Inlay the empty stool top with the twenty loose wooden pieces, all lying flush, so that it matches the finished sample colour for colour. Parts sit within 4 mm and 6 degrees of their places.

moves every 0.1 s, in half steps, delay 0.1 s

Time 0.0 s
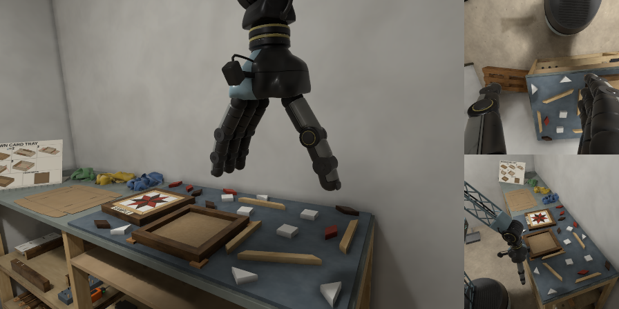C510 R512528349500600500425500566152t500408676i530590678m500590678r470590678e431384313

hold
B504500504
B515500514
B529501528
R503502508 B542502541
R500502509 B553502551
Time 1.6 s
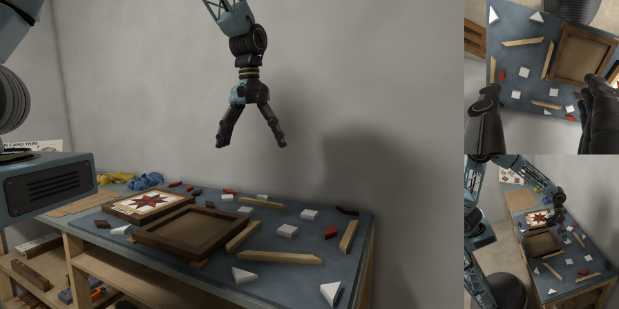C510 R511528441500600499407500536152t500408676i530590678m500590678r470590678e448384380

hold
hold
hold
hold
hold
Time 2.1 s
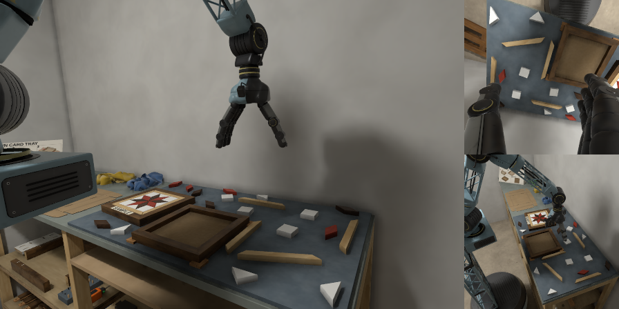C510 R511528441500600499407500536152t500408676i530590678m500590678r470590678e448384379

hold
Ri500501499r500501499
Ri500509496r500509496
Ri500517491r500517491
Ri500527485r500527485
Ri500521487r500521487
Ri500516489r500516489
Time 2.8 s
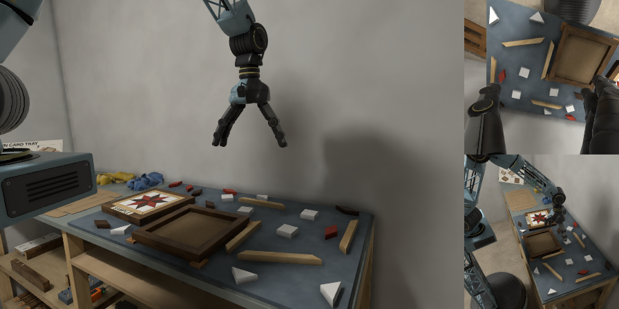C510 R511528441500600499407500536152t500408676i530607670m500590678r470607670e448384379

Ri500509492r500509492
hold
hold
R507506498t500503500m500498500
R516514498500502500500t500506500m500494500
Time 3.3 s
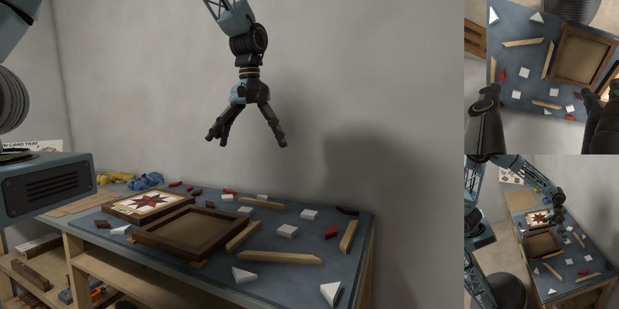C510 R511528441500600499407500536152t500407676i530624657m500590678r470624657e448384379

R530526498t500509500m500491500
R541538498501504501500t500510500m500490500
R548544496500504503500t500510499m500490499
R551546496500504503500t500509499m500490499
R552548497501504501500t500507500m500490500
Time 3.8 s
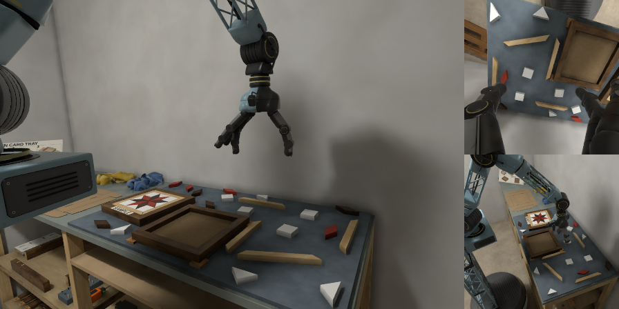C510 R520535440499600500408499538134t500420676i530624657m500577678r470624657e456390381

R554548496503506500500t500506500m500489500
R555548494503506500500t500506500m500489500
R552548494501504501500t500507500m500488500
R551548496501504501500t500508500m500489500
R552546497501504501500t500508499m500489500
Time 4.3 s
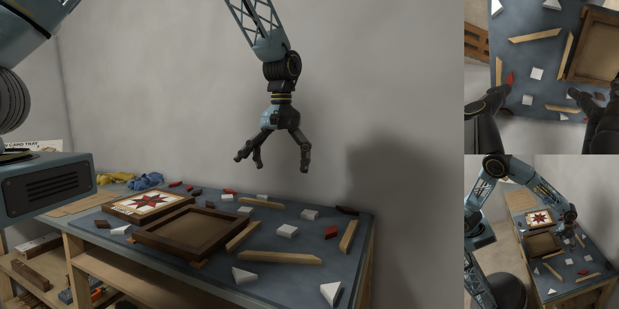C510 R533548439496600501409497542108t500429676i530624657m500561678r470624657e470400384

R554546496501504501500t500509500m500489499
R552548494501504501500t500509500m500488494
R552548494503504500500t500509500m500488489
R551548496503504500500t500509500m500489485
R554546496503504500500t500509500m500490488
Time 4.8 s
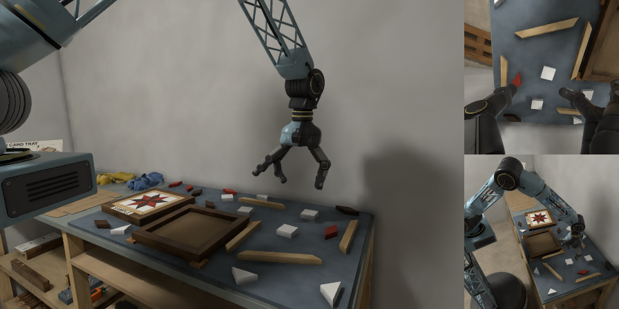C510 R547560438494600502411494545077t500441676i530624657m500542672r470624657e483412385

R554548496501506501500t500509498m500490493
R554548496t500510492m500490497
R552548494500504500500t500511487m500494499
R552546494503504500500t500511484m500495500
R552546494503506500500t500510488m500495500
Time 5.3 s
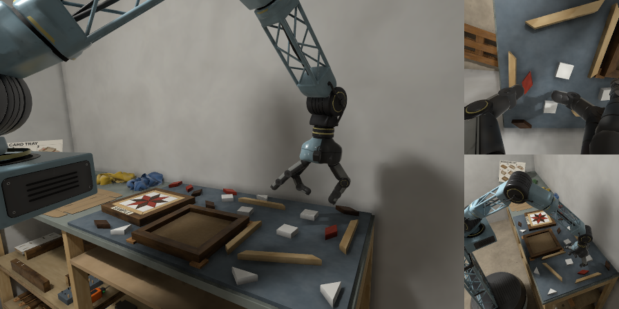C510 R561572437493600503413492549047t500456670i530624657m500527660r470624657e494427386

R552548494t500509493m500496500
R551548496501504501500t500508498
R552542497501504501500t500507500
R554538496503506500500t500506501
R551538496t500502501m500499500
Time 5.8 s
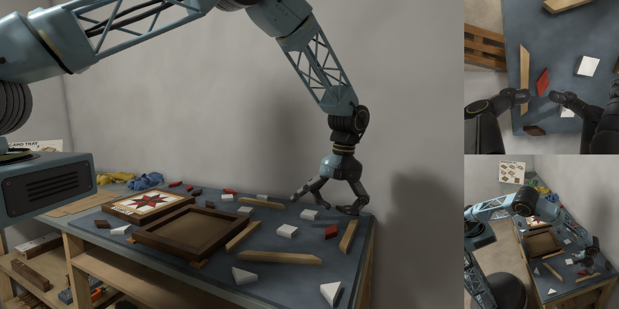C510 R574584436491599504415490552029t500470657i530624657m500522660r470624657e504443386

R545542496500504500500t500503499i500498502m500495498r500498502
R534536496500504500500t500501500i500501500m500501500r500501500
R521528498m500501500
R508514500t500502501
R501506501501500499500
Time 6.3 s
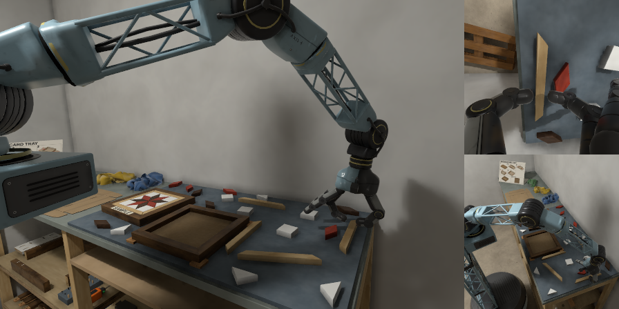C510 R585594435490599505417489555024t500473658i530625657m500521659r470625657e509457386

Rt500502500
hold
R499498499
hold
R497506500
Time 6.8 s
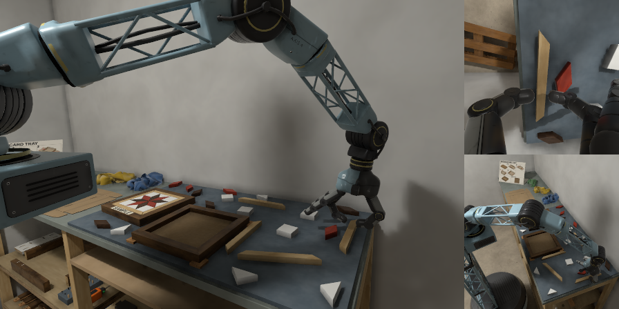C510 R585595435491599506417489555023t500475658i530625657m500522660r470625657e509457386

R493518502
R492530503499500501500
R496532502
R499524501t500503500m500497500
R500514500t500505500m500496500
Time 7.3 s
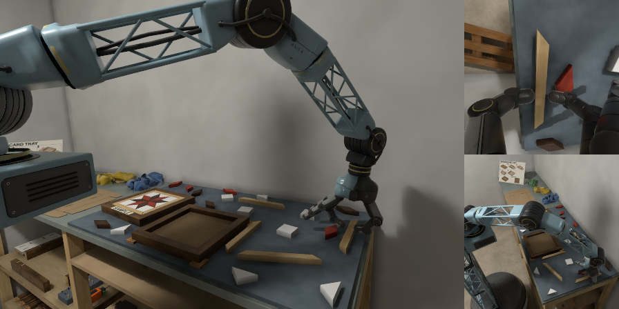C510 R584600436490599505417489555023t500475658i530625657m500522660r470625657e510460387

R500506500m500496500
Rt500504500m500496500
Rt500503500m500496500
Rt500503500m500496501
Rt500500499i500499501m500498499r500499501
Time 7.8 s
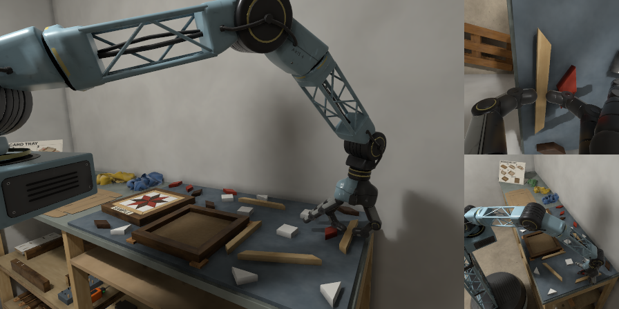C510 R584602435490599505417489555014t500480658i530625657m500517660r470625657e510462387

Rt500502498i500496504m500495497r500496504
Rt500503496i500493506m500493495r500493506
R500482500t500504497i500491507m500493496r500491507
R500448500t500505497i500490508m500492496r500490508
R492430503t500504499i500493505m500495499r500493505
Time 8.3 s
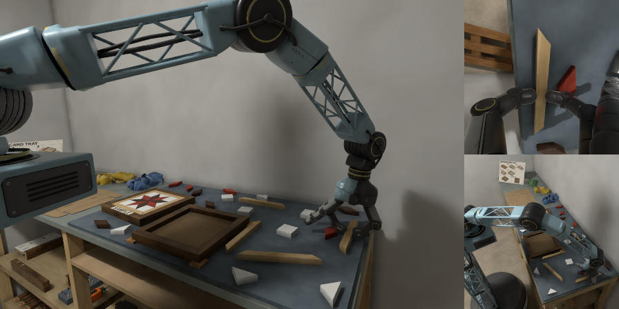C510 R584601435490599505417489555009t500481657i530617664m500514658r470617664e510461387

R475438503t500503500i500497502m500497500r500497502
R466462504t500500502i500514488m500502504r500514488
R477482501t500503502m500499503
Rt500504502m500498503
Rt500505501
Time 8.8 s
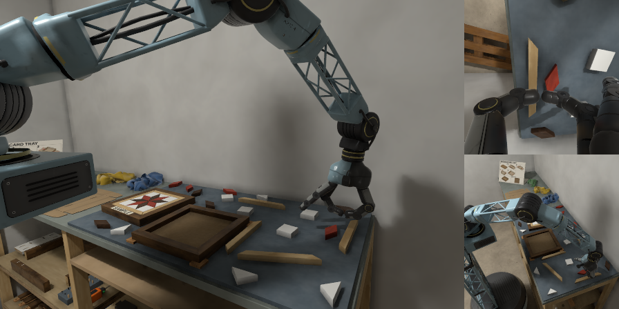C510 R579588436491599506417489555002t500484657i530620661m500510659r470620661e506449386

R500500500500500500500t500501500m500503500
R506508500t500496500m500507500
R516520501t500492500m500510499
R523532502t500489500m500511500
R526532502
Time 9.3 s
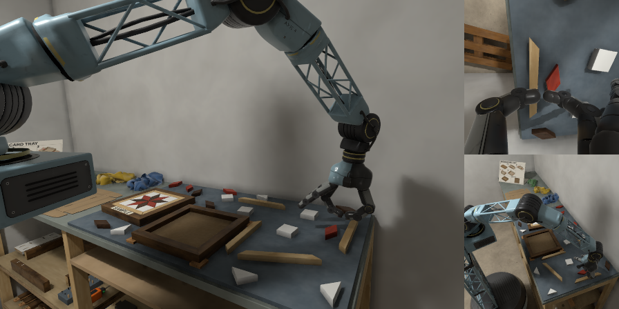C510 R580590436490599505417489555006t500484658i530625657m500514660r470625657e507451386

R516522501
hold
hold
Rt500499500
R500500500
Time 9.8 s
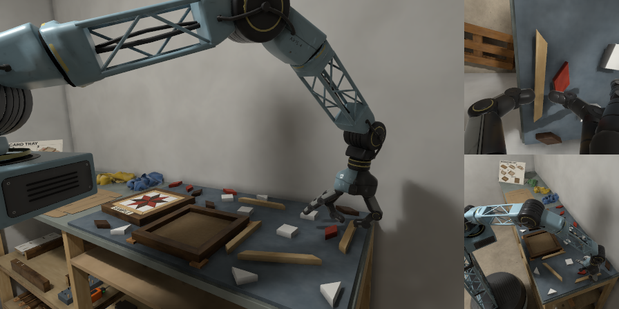C510 R584595436490599505417489555022t500476658i530625657m500522660r470625657e509457387

R500510500
R499524499
R499532499
R500530500t500501500m500499500
R500522500t500504500m500496500
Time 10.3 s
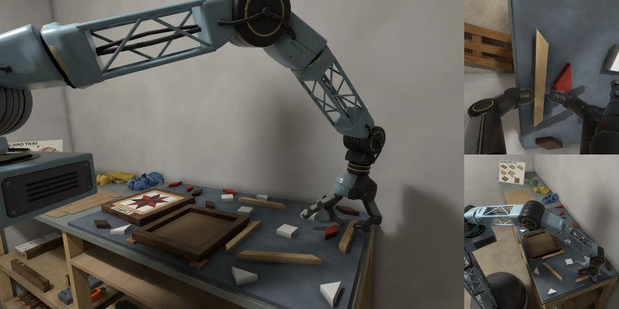C510 R583599436490599505417489555023t500476658i530625657m500522660r470625657e510460387

R500514500t500505500m500495500
Rm500495500
R500500500t500504500m500495500
Rt500498500m500498500
Rt500500499i500499501m500497498r500499501
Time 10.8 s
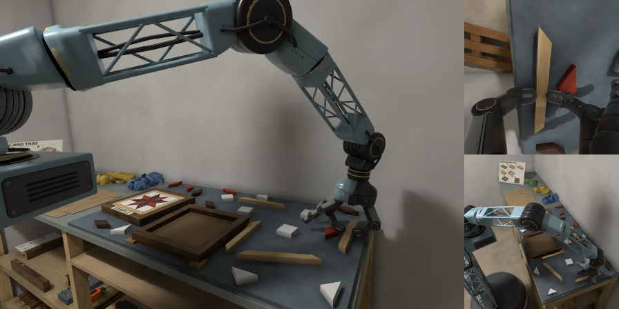C510 R584602436491599505417489555014t500480658i530625657m500517661r470625657e510462387

Rt500502498i500496504m500494497r500496504
Ri500494505m500496497r500494505
Rt500504498i500493506m500494497r500493506
R500476500i500492506m500493497r500492506
R499442501t500505498i500492506m500492497r500492506
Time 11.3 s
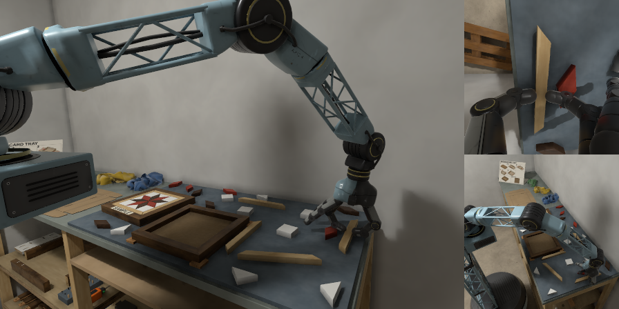C510 R584602436491599505417489555014t500479658i530619661m500516660r470619661e510462387

R490426502i500492506m500492496r500492506
R475438501i500492505r500492505
R446458504t500506497i500492505m500492496r500492505
R414470506i500492505r500492505
R383480507i500492505r500492505
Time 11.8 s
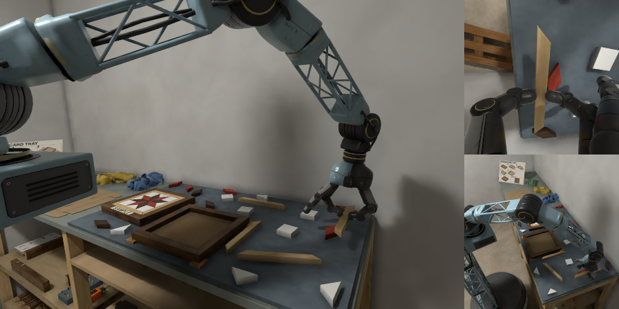C510 R578588437491599506417489555014t500479658i530607670m500516660r470607670e506448386

R370490506i500492504r500492504
R366500508499498501500
R366502508
R364500509i500497501r500497501
R364498506500500500500
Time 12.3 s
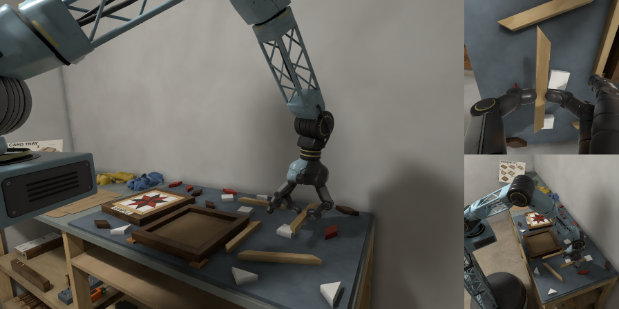C510 R546586438492599505417490554014t500479658i530597675m500516660r470597675e495428388

R364498506
R364500506499498501500
R364502509e449460540
R364504509499498501500
R370512509
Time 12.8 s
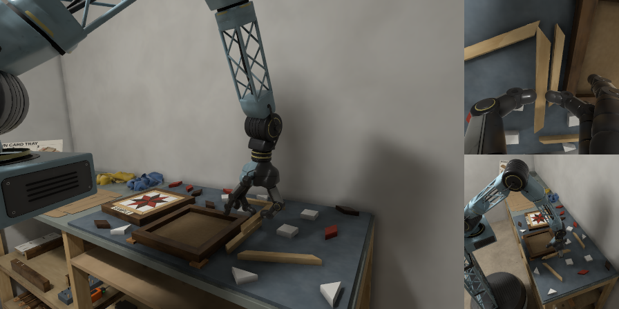C510 R511586440492600505416491554014t500479658i530595676m500516660r470595676e481415395

R376524506
R402528504
R434524503
R466514501
R486506500
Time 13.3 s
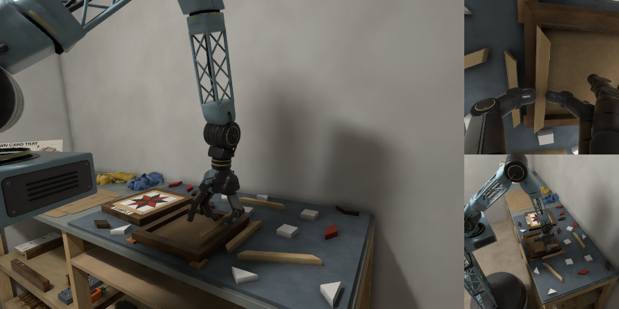C510 R483591442492600505416491554014t500479658i530595676m500516660r470595676e472412406

hold
hold
hold
R501502499
R500508500501500501500
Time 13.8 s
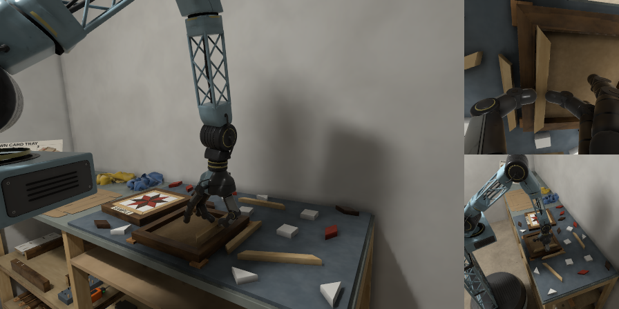C510 R482592442492600505416491554014t500479658i530595676m500516660r470595676e472413407

R500510500
R500510500501500501500
R500510500
R500510500
R503510500
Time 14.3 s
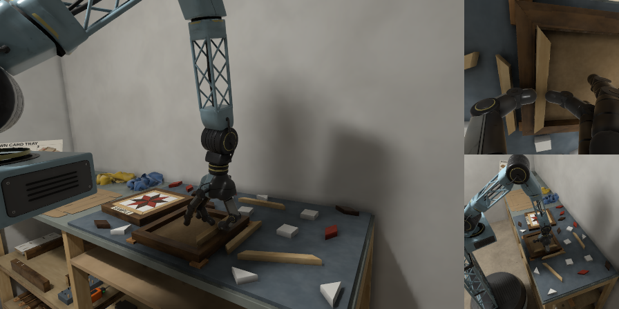C510 R482595442491599506416489553014t500479658i530595676m500516660r470595676e475415407

R504510498
R503508497
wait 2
R501500499t500504497m500492496
R501502499t500502499m500496499
Rt500499500m500500501
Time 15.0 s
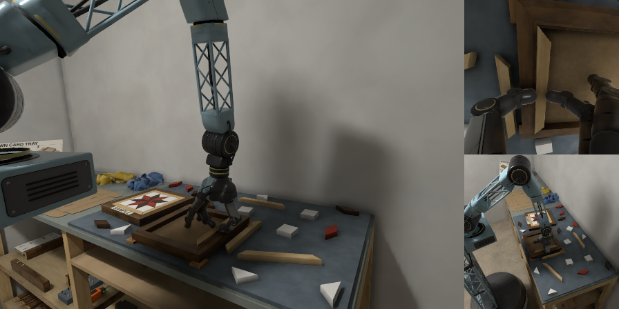C510 R482597441491599506416489553014t500480658i530595676m500517661r470595676e476417408

Rm500501500
Rt500498500
Rt500498500m500501499
Rt500498500i500512494m500503499r500512494
R500496500i500520489r500520489
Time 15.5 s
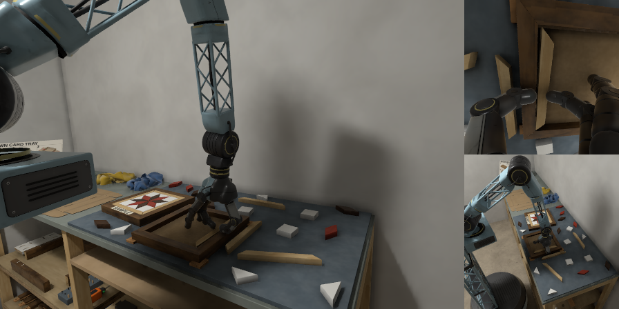C510 R482597441491599506416489553016t500479658i530595676m500518661r470595676e476417408

R500470500i500520488r500520488
R501444499i500516489r500516489
R511446491500500492500i500511491r500511491
R525466482498500484500i500508494r500508494
R536486476497500477500
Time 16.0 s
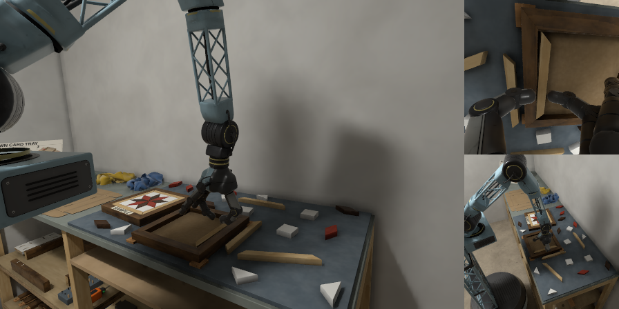C510 R483589440493600506416491553020t500478658i530620661m500520660r470620661e471410404

R543492469498502473500i500502498r500502498
R546492466498502470500i500501499r500501499
R544496468496502472500
R546498472496502472500
R542498473496504472500
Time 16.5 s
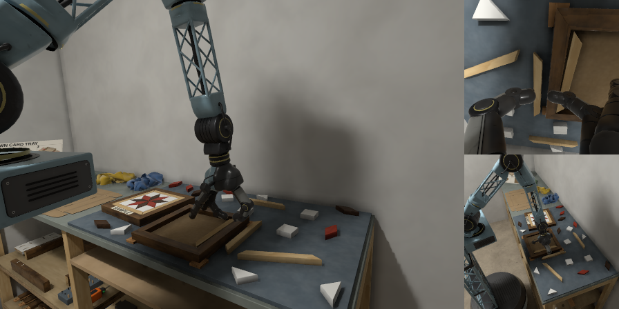C510 R494586433514599504417510554020t500477658i530624657m500520660r470624657e458406415

R533494477497504477500
R521500484497502483500e464516546
R511518491e488524536
R506530497e502530532
R500530503e506528525
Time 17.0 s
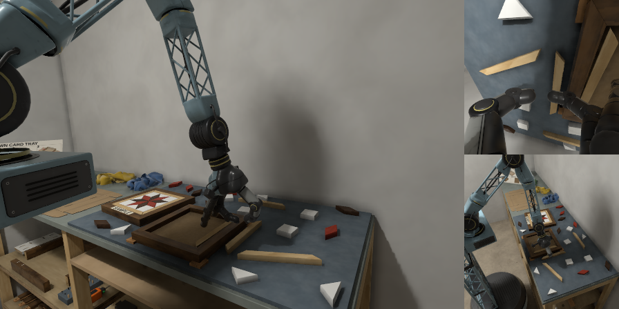C510 R502586428530595502420524556020t500477658i530625657m500520660r470625657e448409427

R500518500e505518515
R500508497e504510507
R504502496e504502501
R507500496e506502497
R507500496e506500494
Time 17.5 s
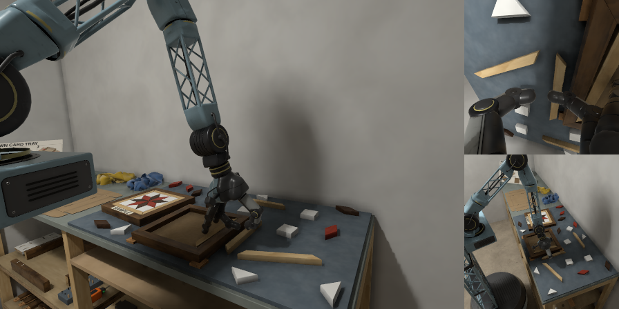C510 R503591428530595502421524556020t500477658i530625657m500520660r470625657e450413431

R506500497e506500494
R503498497e503498497
R497494500e496494499
R496484502e490486493
R497468503e483474483
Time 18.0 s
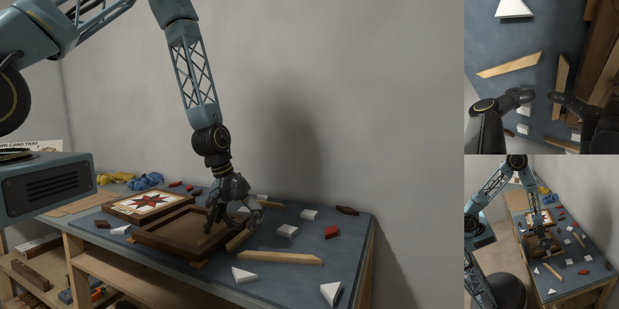C510 R504590427530595502421524556020t500477658i530625657m500520660r470625657e451413430

R500464500e481470479
Re488482486
R500496500
hold
hold
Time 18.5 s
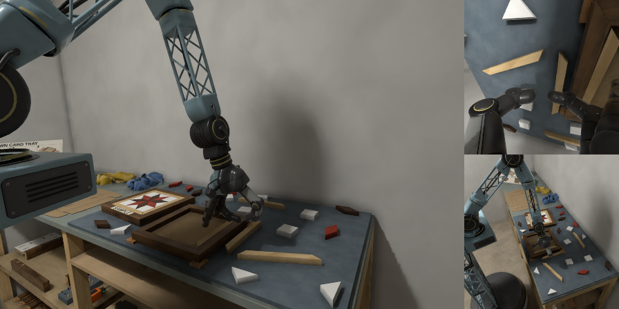C510 R503585427530595502421524556020t500477658i530625657m500520660r470625657e448408426

R499482499t500498500m500502500
R503468497501504501500
R511472491500516506500
R522488482500532511500
R539500474503554517500
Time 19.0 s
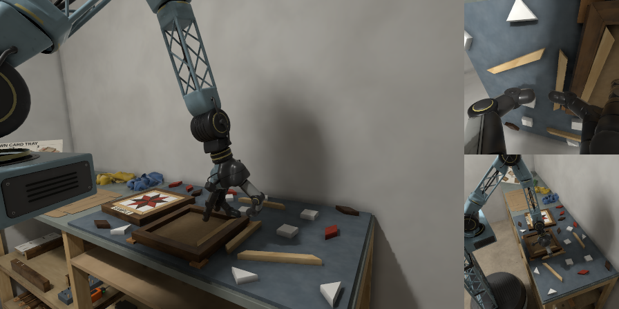C510 R504580427529596501423523559023t500476658i530625657m500522660r470625657e447405423

R550500462508572521500
R554500455511580524500
R554498455513580521500e573508432
R553498456517578519500e569508430
R551498455520578516500e566508422
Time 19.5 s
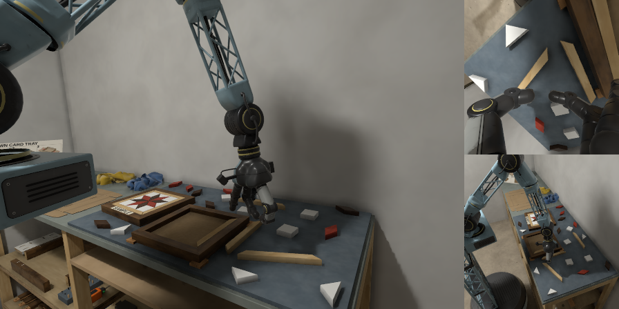C510 R515580417511599495469508595024t500475658i530625657m500522660r470625657e462406409

R544534459517566514500
R530586471513548510500
R515594487507526504500
R506550494504510501500
hold
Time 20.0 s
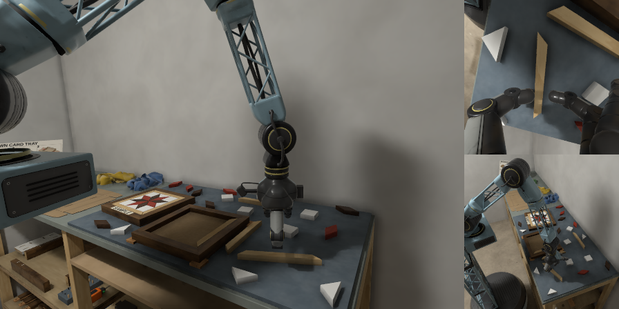C510 R525593410500600504519496598024t500475658i530625657m500522660r470625657e482416397

hold
R499504501
R500516500
R497526500
R497532500
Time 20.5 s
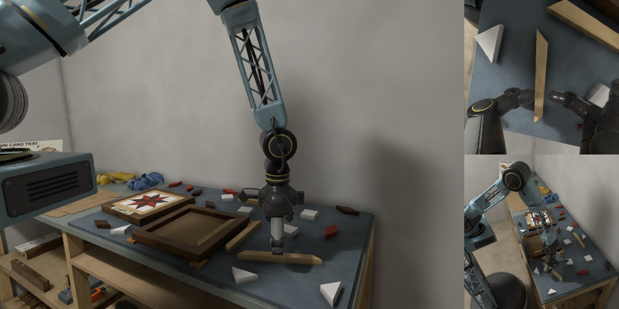C510 R525595409501600505520495598024t500475658i530625657m500522660r470625657e484418395

R500530500t500503500m500498500
R500520500t500506500m500495500
R500512500
Rm500495500
Rt500503500m500495500
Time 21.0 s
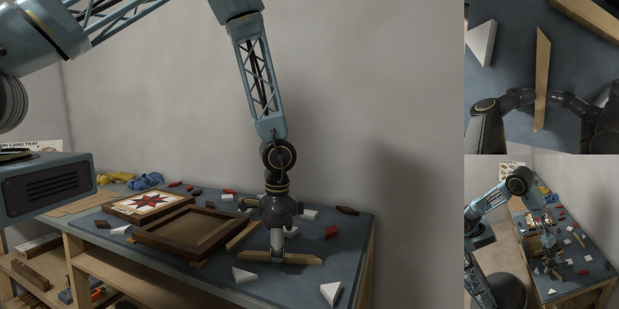C510 R524601409501600505519495598016t500480658i530625657m500519660r470625657e488423395

Rt500498500m500499500
Rt500500499i500497502m500496498r500498502
Rt500502497i500493506m500494496r500493506
Ri500493506
R500494500t500505498i500492506m500492497r500492506
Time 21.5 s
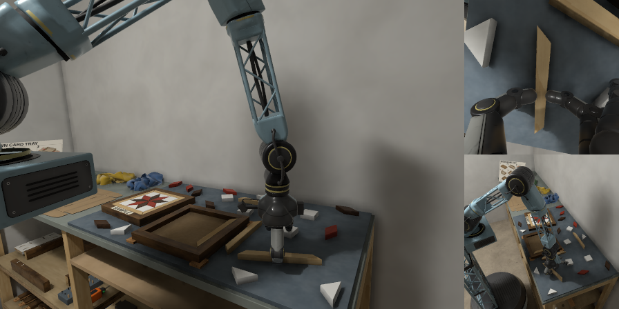C510 R524602409501600505519495598014t500479658i530622659m500517660r470623659e488423395

R500466500i500492506m500492497r500492506
R497436500i500492506r500492506
R485430505500502500500t500506497i500492505m500492496r500492505
R465444511500504500500i500492505r500492505
R433464524500510500500i500492505r500492505
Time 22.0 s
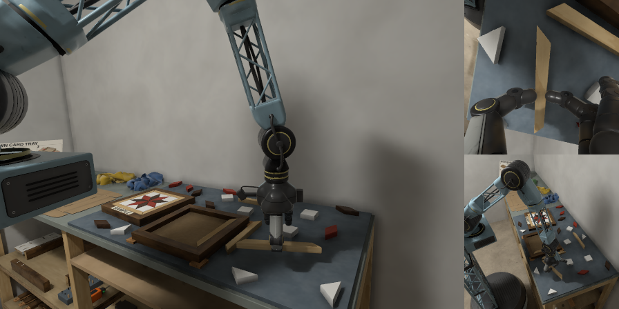C510 R523592409501600506520494598014t500479658i530610668m500516660r470611668e481415395

R398476535499514501500i500492505r500492505
R371486543499518501500i500492504r500492504
R363496546497518500500
R361500545499518501500i500496502r500496502
R360500546499518501500i500497501r500496502
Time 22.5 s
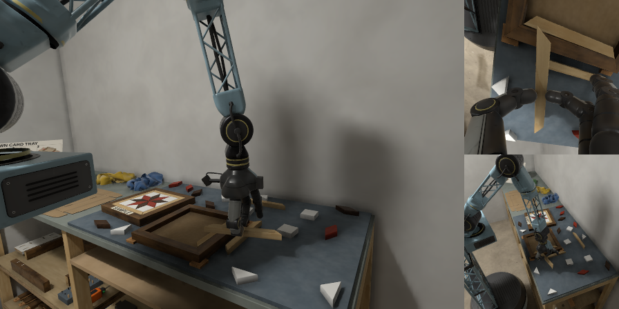C510 R497586418502600505532495595014t500479658i530598675m500516660r470598675e467405402

R360502546499520501500
R360508546499518501500
R367518544500518503500
R378526538500516503500e483522547
R409526529500512503500e497524538
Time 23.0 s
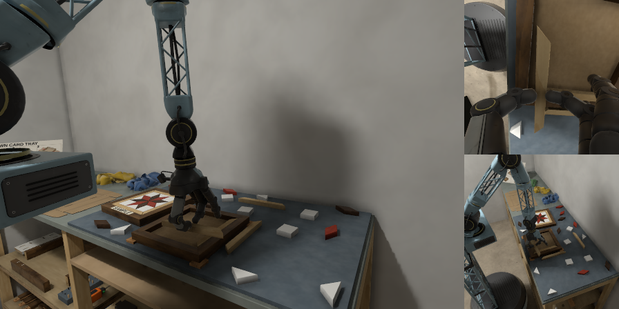C510 R462588430502600504548496588014t500479658i530595676m500516660r470595676e453403416

R440520520500506503500e505522524
R473510511e509512508
Re507506498
R500500500500500500500
hold
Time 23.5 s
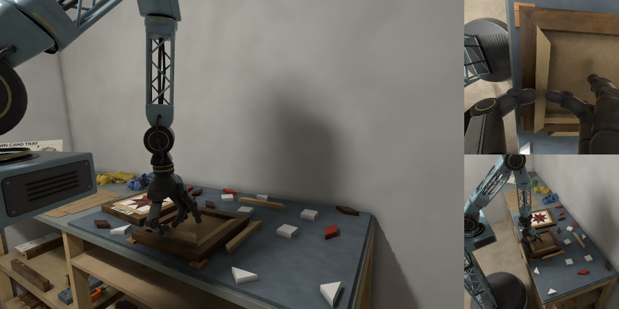C510 R448592434502600503553496585014t500479658i530595676m500516660r470595676e452407422

hold
R500500500
R500504500
R500508500
R501510501
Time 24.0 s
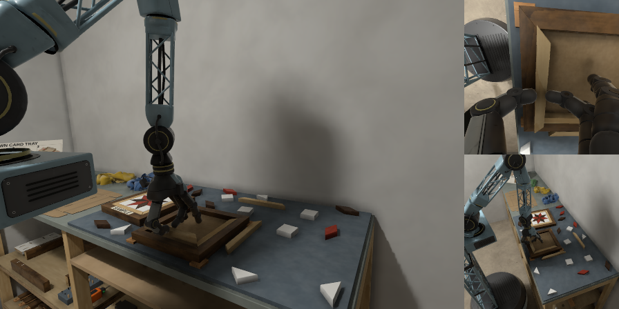C510 R448592434502600503553496585014t500479658i530595676m500516660r470595676e452408422

R501510501501502499500
R500510500
R500510497
R500508497
R500508500
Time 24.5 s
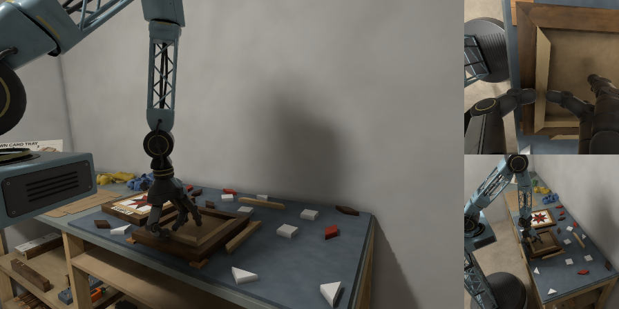C510 R448595434503600504554496584014t500479658i530595676m500516660r470595676e456411423

R499508499
R499508499500498500500
hold
R499502499
hold
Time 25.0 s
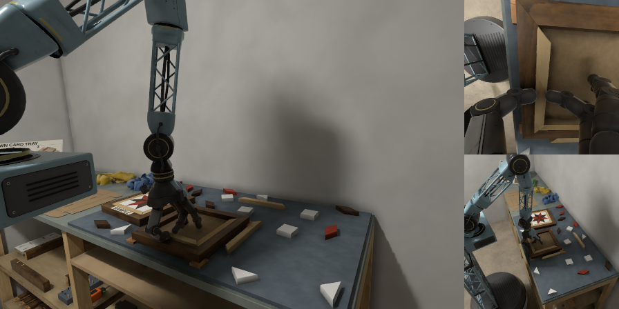C510 R448597434503600504553496585014t500480658i530595676m500516660r470595676e458413423

hold
Rt500504498m500493497
R499502499t500502499m500497499
Rt500499500m500501500
hold
Rt500498500m500501500
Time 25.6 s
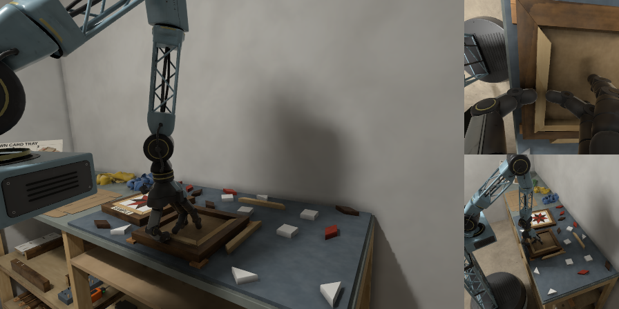C510 R447597434503600504553496585014t500480658i530595676m500517661r470595676e459413423

Rt500498500m500501500
R501496501
R503474500t500496500m500504500
R506452500499498501500i500510495m500505500r500510495
R524448498496486502500t500498500i500517491r500517491
